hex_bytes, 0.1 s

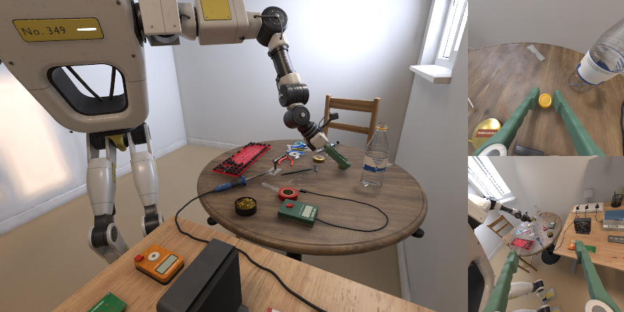R -518 -70 454, 87 47 14, 2 24 -97, 124. L 386 376 767, 70 70 -13, -18 0 -98, 30. Camera 415, -3 39 92, 100 7 0

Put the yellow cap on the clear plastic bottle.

80080080080080080000088A83D7617EB82180CFFF
